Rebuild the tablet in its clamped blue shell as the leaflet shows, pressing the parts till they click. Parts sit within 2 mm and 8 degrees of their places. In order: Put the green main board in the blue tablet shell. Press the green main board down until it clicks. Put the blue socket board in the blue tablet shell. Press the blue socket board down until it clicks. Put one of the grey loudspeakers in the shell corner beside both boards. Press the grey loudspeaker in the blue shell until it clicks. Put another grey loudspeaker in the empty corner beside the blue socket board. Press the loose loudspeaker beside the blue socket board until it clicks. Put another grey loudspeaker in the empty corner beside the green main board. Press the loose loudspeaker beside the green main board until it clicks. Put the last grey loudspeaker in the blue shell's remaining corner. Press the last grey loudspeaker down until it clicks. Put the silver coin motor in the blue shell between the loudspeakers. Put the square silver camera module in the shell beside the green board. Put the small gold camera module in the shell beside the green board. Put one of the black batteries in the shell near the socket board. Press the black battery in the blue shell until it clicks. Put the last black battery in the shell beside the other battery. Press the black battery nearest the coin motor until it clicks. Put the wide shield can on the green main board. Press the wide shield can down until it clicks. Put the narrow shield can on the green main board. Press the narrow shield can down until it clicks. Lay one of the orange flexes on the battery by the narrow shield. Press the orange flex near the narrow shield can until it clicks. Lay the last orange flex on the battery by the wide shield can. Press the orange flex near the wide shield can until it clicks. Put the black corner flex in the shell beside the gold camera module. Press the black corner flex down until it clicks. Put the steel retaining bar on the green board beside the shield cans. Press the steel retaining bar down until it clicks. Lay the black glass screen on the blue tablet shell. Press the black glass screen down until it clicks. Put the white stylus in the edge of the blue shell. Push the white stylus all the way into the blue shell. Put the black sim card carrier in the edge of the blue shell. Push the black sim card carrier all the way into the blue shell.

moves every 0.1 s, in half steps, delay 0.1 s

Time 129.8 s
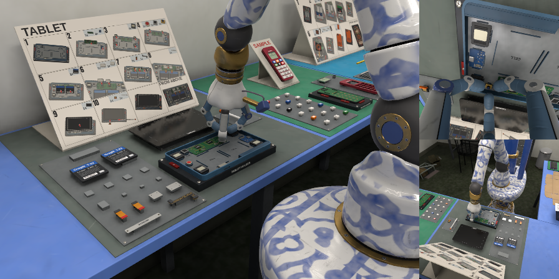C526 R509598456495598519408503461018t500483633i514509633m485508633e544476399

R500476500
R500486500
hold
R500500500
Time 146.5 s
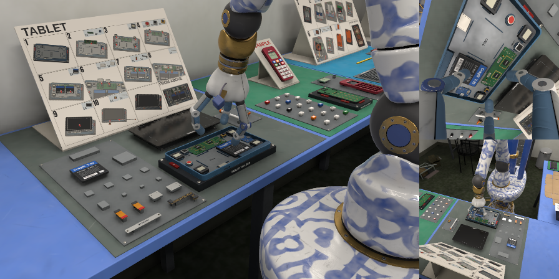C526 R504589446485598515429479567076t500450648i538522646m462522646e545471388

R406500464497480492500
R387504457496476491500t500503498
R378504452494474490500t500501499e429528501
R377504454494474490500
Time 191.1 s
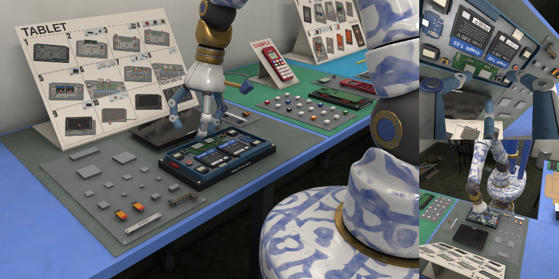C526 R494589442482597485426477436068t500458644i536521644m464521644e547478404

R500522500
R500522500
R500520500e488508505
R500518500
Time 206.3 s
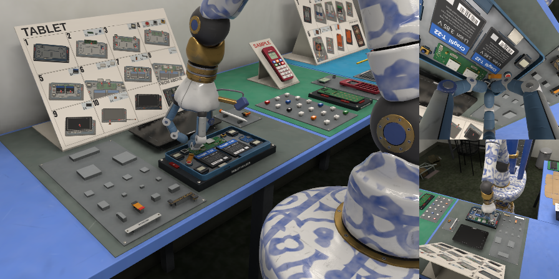C526 R490593434483599503437491423009t500487633i511506633m489506632e543474393

R500500500496516495500
R501500498495522493500
R503502499496526491500
R501502498495528488500
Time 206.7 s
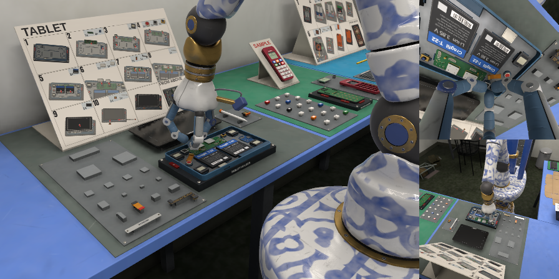C526 R491593434488599502426492433009t500487633i511506633m489506632e541474392

R503502499495530488500
R502500501497530489500
R500500500497528489500
R501502498497528489500
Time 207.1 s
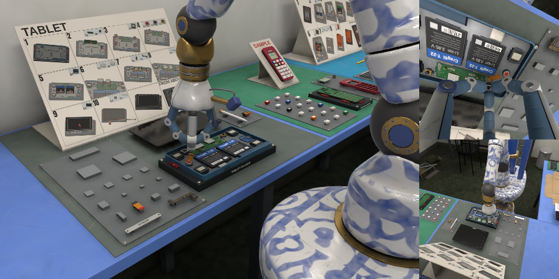C526 R491594433496600501413497451009t500487633i511506633m489506632e537476392

R501502498497530489500
R503500499498530490500e477508492
R502500501499528488500
R501502498499528488500
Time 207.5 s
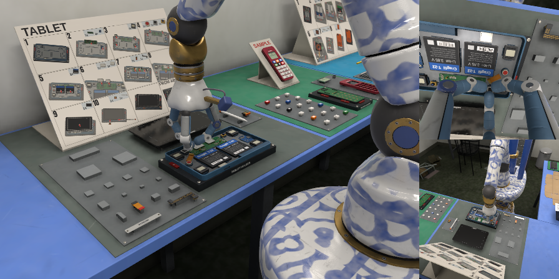C526 R492594433504600499405504470009t500487633i511506633m489506632e532477391

R501502498499530488500
R503502499499530488500
R503502499501528489500
R502502501501528489500
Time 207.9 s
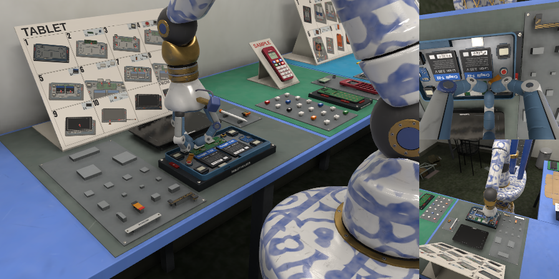C526 R492594433512599498401511491009t500487633i511506633m489506632e528479390

R501500498502528488500
R500502500502528488500
R501502498504528488500
R502502501503522490500
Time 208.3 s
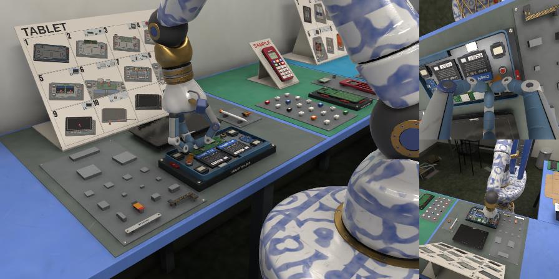C526 R492595433518598496402519509009t500487633i511506633m489506632e525481390

R503500499502516492500
hold
hold
R500500500
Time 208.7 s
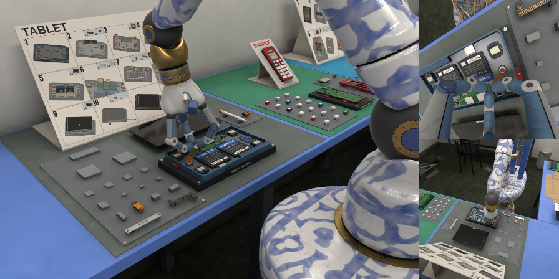C526 R493595433522597496404523519009t500487633i511506633m489506632e523482390

hold
R500502500
R500508500
R500516500500502500500
R500518500
R499516502
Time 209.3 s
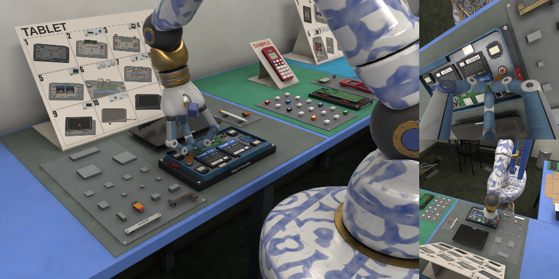C526 R493597433523597496405523520009t500487633i511506633m489506632e522483391

R499512502
R500508500
hold
R500502500
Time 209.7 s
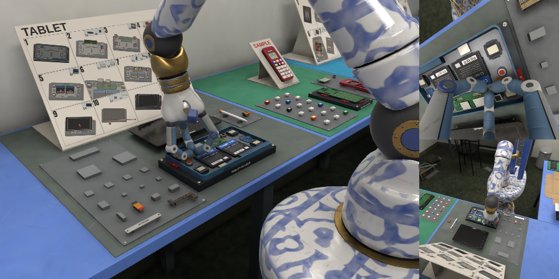C526 R493599433522597496405523520009t500487633i511506633m489506632e521484391

Rt500503500i498499500m502499501
Rt500505500i496497500m504498501
Rt500505500
Rt500505500i496497500m505498500
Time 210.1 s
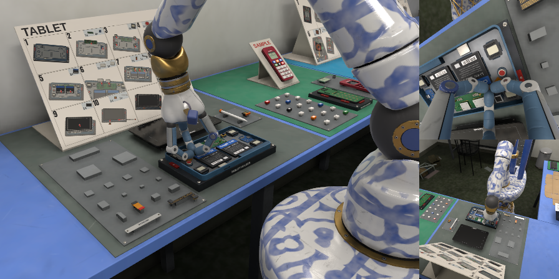C526 R493599433522597496405523520003t500491633i509505633m491504633e521484391

Rt500503500i499500499m502500499
Rt500501498i496499497m504498497
hold
Ri496498497
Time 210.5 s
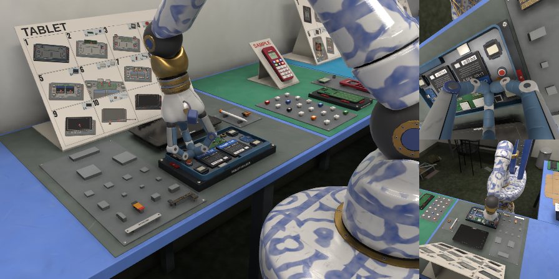C526 R493599433522597496405523520002t500493632i509505633m492504633e521484391

Rt500501499m504499497
hold
hold
hold
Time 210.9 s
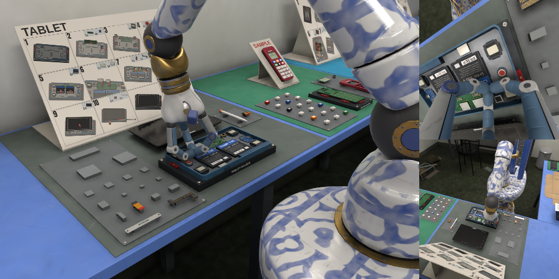C526 R493599433522597496405523520002t500492632i509505633m491503633e521484391

R500494500
R500486500
R500484500
R500484500
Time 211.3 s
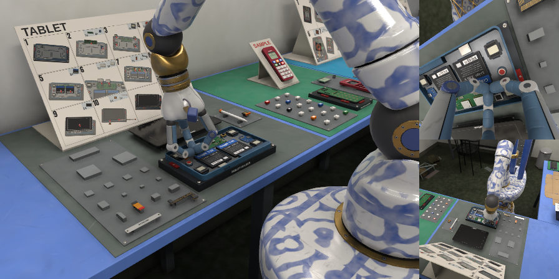C526 R493598433522597496405523520002t500492632i509505633m492503633e521484391

hold
hold
hold
R500488500
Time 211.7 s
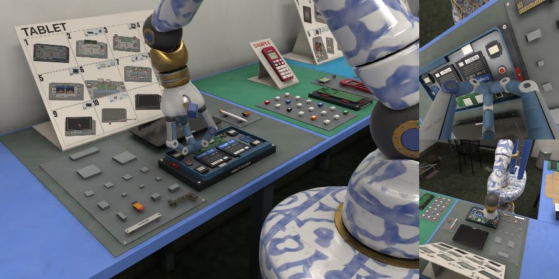C526 R493596433522597496405523520002t500492632i509505633m492503633e522483390

R497478501
R483478502501500503500
R463486506502500505500
R443492509501500507500
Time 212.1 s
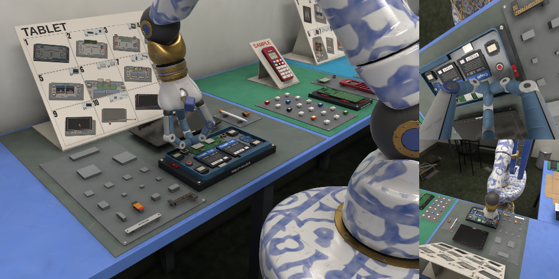C526 R489592434520598496404521520002t500492632i509505633m492503633e522482390

R432498509501500507500
R425502510501500507500
R426502508500500509500
R426502511502498510500
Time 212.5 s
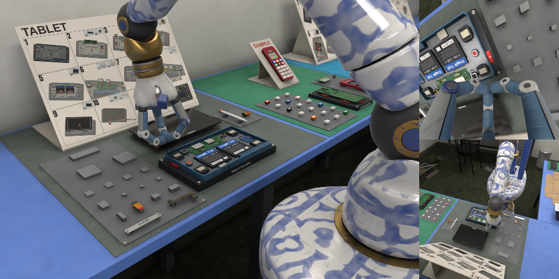C526 R474592436516599497403516520002t500492632i509505633m492503633e516488392

R426502511502498510500
R427502509502500510500
R436504509502500510500
R455514508
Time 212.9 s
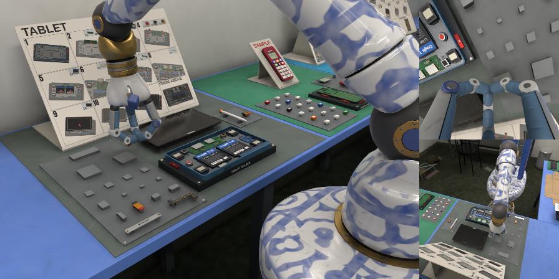C526 R459593438510599498402510519002t500492632i509505633m492503633e510495395

R473524504
R488528501501500503500
R497522501
R502512501
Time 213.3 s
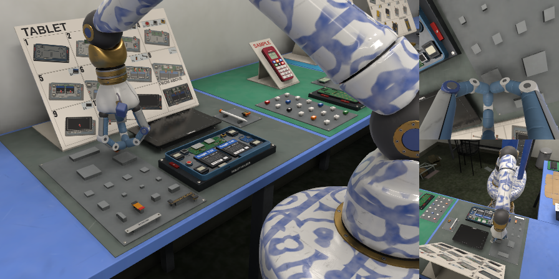C526 R455598439509600498402509519002t500492632i509505633m492503633e508498396

R500504500
hold
hold
R502506501
R503514499
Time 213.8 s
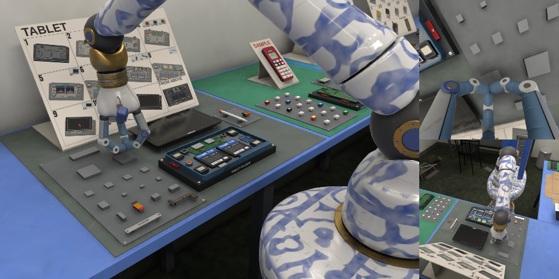C526 R455599439508600498402509519002t500492632i509505633m492503633e507499396

R501518498
R501516498
R501510498t500499500i498499499m502501499
Rt500496500i501501499m499503499
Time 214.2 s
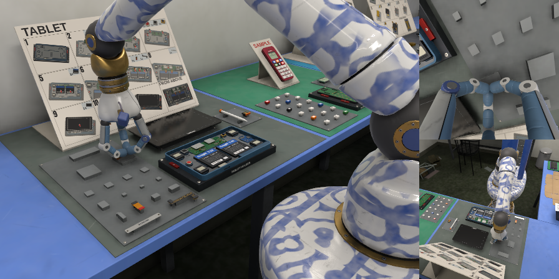C526 R456602438508600498402509519002t500492632i509505633m492503633e507500397

R500500500t500495501i503502500m497504500
Rt500495501
hold
hold
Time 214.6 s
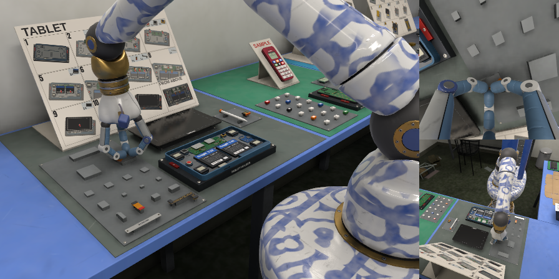C526 R456602438508600498402509519010t500487633i511507633m489507633e507500397

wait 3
R500498500
R500488500
R500476500499502502500t500498500i502501500m498501500
R502470501494502508500
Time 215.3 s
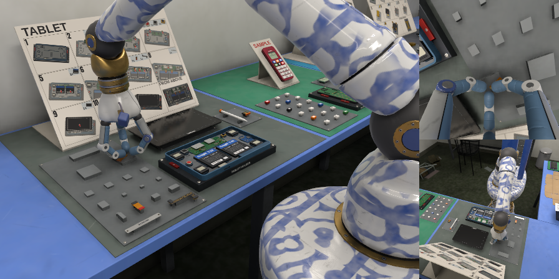C526 R455600438508600498402508519011t500486633i512507633m488507633e508499396

R502472501486500513500t500498500i502501500m498501500
R501482503480500521500
R499490502475500525500
R502494501473500529500
